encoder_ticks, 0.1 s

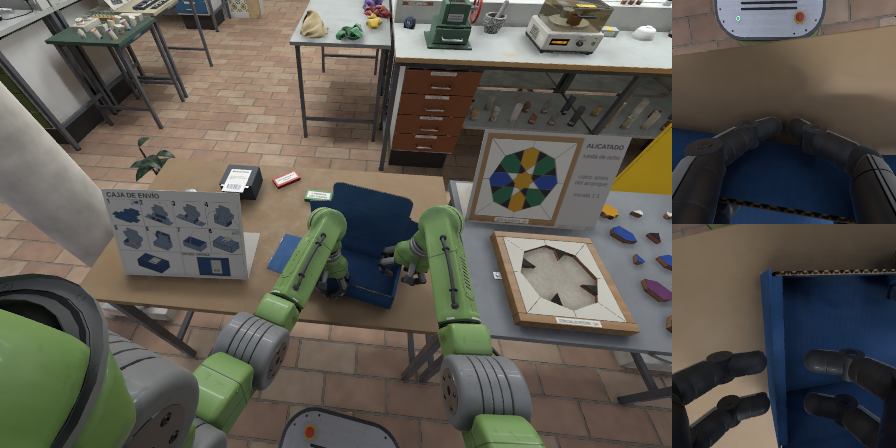R joints -11 -7 65 38 49 -113 -35, 528 -62 76, 3 21 -98, 11 97 21, 25, tips 18 -19 128, 18 22 129, -18 22 129, -18 -19 130. L joints -9 -10 61 39 47 -121 -40, 466 111 21, -15 -8 -99, 1 100 -8, 3, tips 18 9 147, 18 -10 146, -18 -10 146, -18 9 146. Torso joints 760. Base. Camera 103 16 801, 60 14 -78, 22 -97 0
1925,1966,2793,2485,2602,761,1651,25,18,-19,128,18,22,129,-18,22,129,-18,-19,130,1947,1934,2746,2489,2586,671,1592,3,18,9,147,18,-10,146,-18,-10,146,-18,9,146,760,0,0,2048

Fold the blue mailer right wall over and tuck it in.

1938,1941,2826,2505,2663,767,1649,30,18,-24,130,18,22,131,-18,22,130,-18,-23,130,1950,1948,2724,2471,2587,677,1587,3,18,10,147,18,-10,147,-18,-10,146,-18,34,154,760,0,0,2048
